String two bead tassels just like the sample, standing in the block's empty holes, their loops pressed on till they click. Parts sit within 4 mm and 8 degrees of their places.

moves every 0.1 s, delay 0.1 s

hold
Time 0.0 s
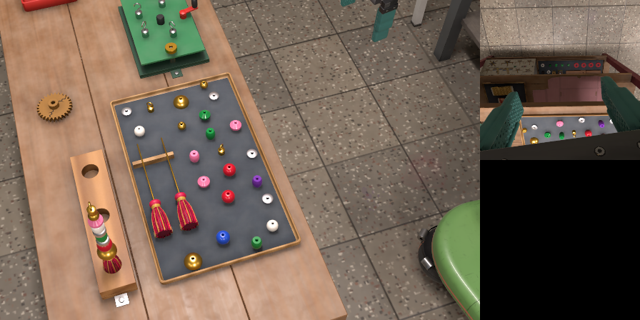C555 R555714475500600500546500411094e636665501

R500499500
hold
Re500502501
hold
Re499504501
Re499505501
Re499507502
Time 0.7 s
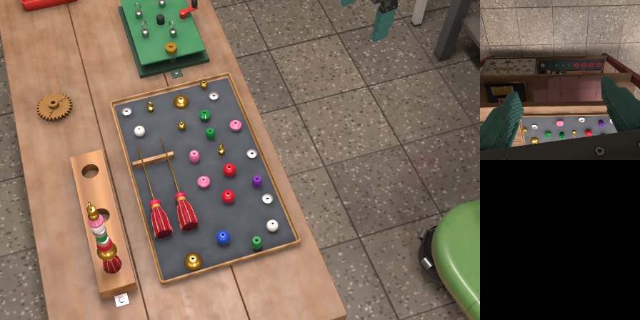C555 R555714475500600500546500411094e636666501

Re498506502
Re499506502
R500498500e498506501
Re498506501
Re498507501
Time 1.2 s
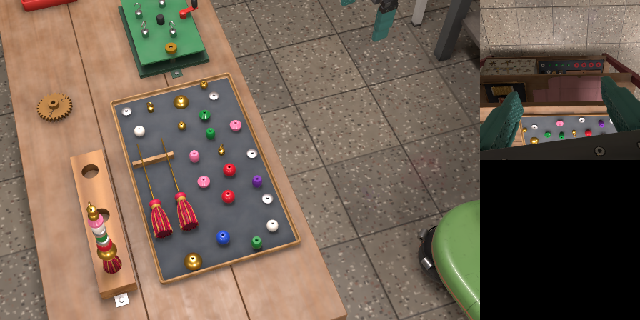C555 R555714475500600500546500411094e635670502

Re498508501
Re498507501
Re498507501
Re497507500
R500500500e497508499
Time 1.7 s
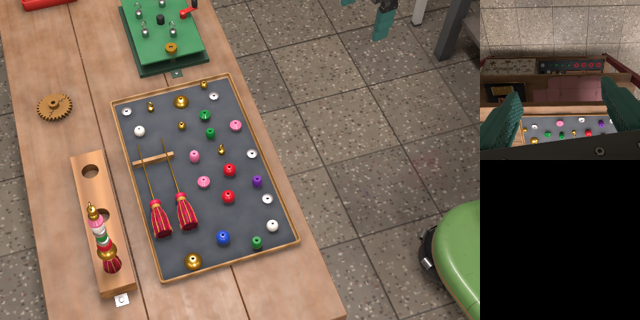C555 R555714475500600500546500411094e634673503

Re498508499
Re498508499
Re498506499
hold
Re498505499
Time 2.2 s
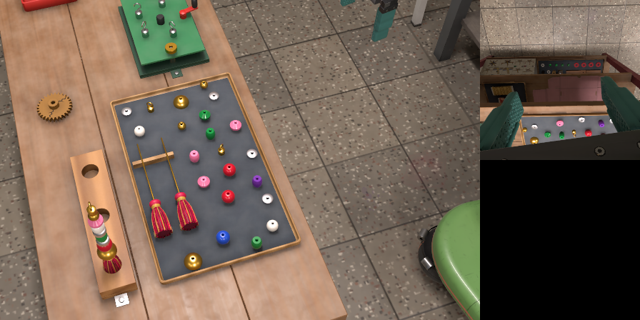C555 R555714475500600500546500411094e633677502

R500501500
Re500506500
Re500502500
Re500503500
hold
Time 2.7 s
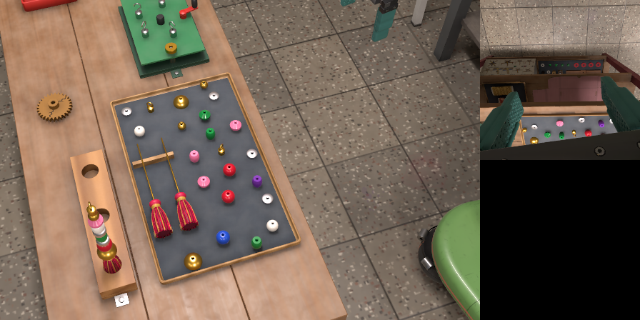C555 R555714475500600500546500411094e633679502

hold
hold
hold
B504498500
B512494500
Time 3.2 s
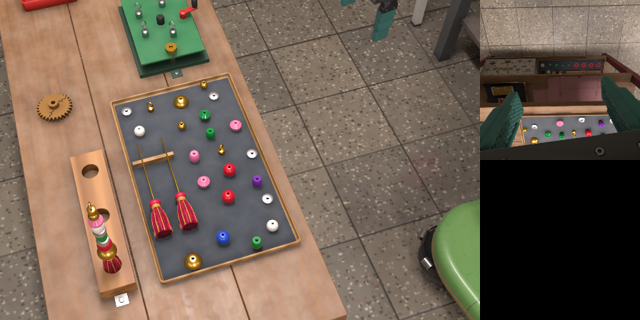C555 R555714475500600500546500411094e633680502

B521488500
B529484500
B535481500
B537480500
B535481500
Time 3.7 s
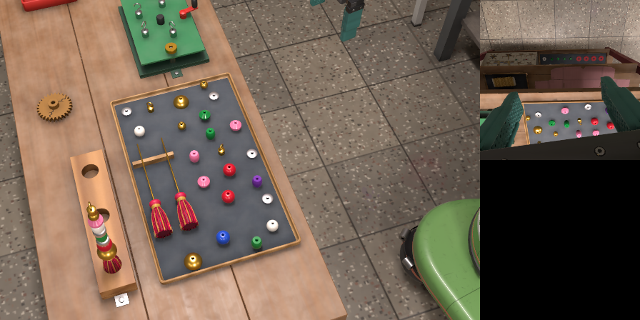C555 R538714476500600500546500411094e619680502

B529484500
B522488501
B512493501
hold
hold
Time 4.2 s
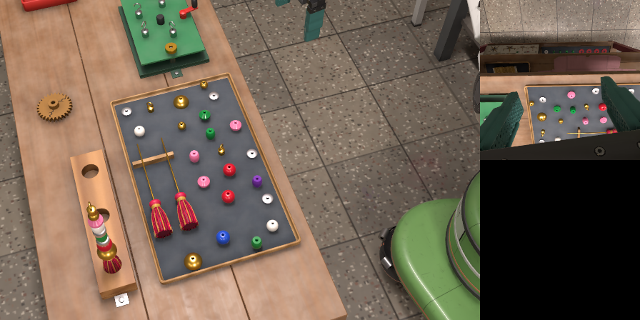C555 R524714476500600500546500411094e602680503

hold
hold
R495503496499504498460e496489499
R490507490498508496460e489478497
R484512485498512494460e479469494
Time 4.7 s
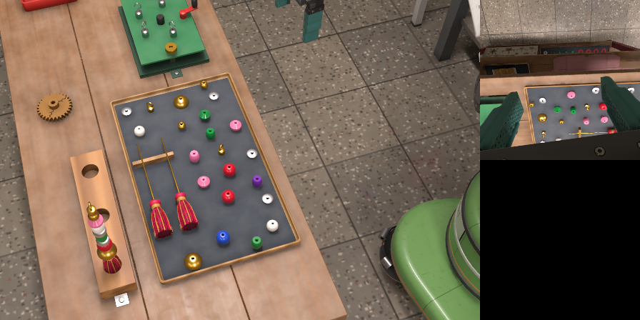C555 R523715475502600499543498410094e602678502

R479515482497515493500e470474493
R477516479497516492500e464488494
R477516478497517492460e462499494
R477516479497517492460e462503493
R477516479496517492464e463505492
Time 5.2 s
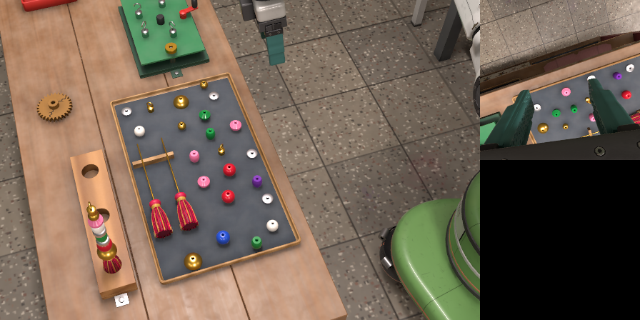C555 R512723464515598491515489402062e586669499

R476516479496517492500e464506491
R476516478496517492500
R476516478497516492500
R476516479497516492500
R476516478496517492500
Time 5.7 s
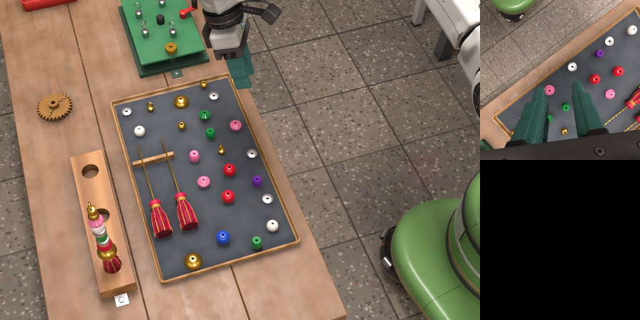C555 R499732453526594479482483403030e567672494

R476516478496517492500
R476516478497517492500e473511486
R476516479497517492500e474509485
R476516479496517492500
R475516478496517492500
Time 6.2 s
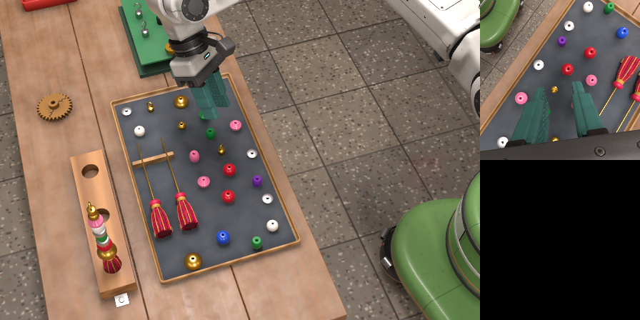C555 R486741441531588463450483415030e551679487

R475515478497517492500e476520484
R475515478497516492500e478521483
R475516478497516492500e480520481
R475516478497517492500e481516482
R474515479497517492500e481514480
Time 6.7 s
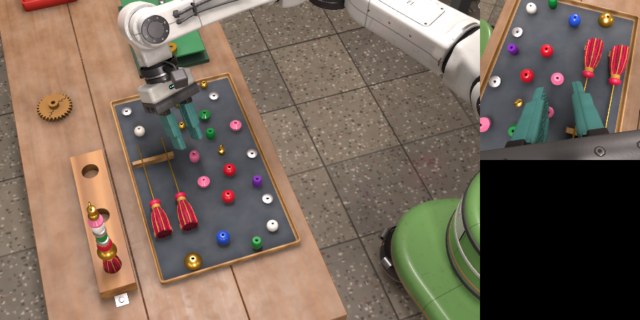C555 R473749429531580449424488436030e539689477

R474515479496517492500e483514480
R474516478496517493500
R475515480497516493500
R480512483498513494500
R486508488498510495500
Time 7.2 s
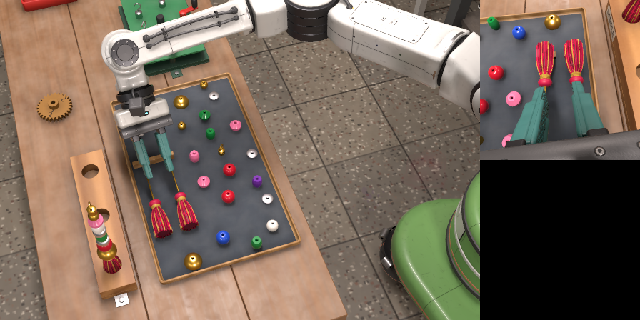C555 R459758418525572435407498462030e529697466

R493504494
R497501498
hold
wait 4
R501499501
hold
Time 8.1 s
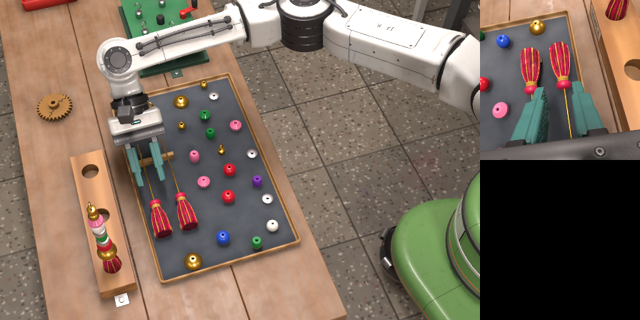C555 R456759415523571433405500468030e526699462

hold
hold
R499505498500500500484
R499510497
R499517496
R500520496
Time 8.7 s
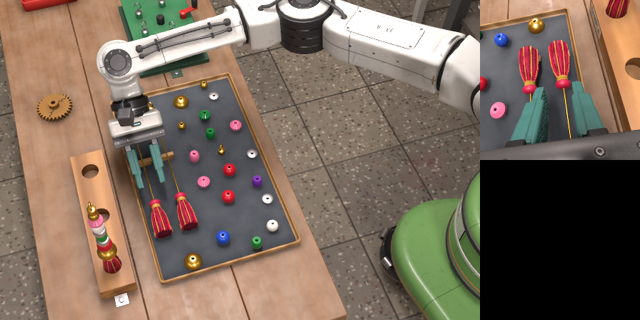C555 R456761415523571433405500468030e526701461

R500518496e498507494
R500512499
R500508500
R500505500500501500486
hold
